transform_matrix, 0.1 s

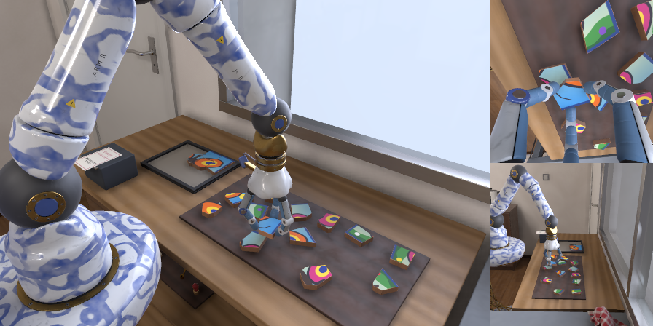R 427 -140 66, 0 -1 -100, 75 -66 1, 44, tips 0 -30 146, 26 15 146, -27 15 146. Base. Camera -54 -512 576, 64 58 -51, 67 -74 -2
matrix: 0.660 0.751 0.000 0.427 0.751 -0.660 -0.007 -0.140 -0.005 0.005 -1.000 0.066; gripper: 0.044; thumb: 0.000 -0.030 0.146; index: 0.026 0.015 0.146; middle: -0.027 0.015 0.146
base: 0.000 0.000 0.000

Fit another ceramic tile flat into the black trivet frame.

matrix: 0.488 0.873 0.004 0.454 0.873 -0.488 -0.004 -0.077 -0.001 0.006 -1.000 0.066; gripper: 0.029; thumb: 0.000 -0.028 0.146; index: 0.021 0.012 0.145; middle: -0.022 0.013 0.145
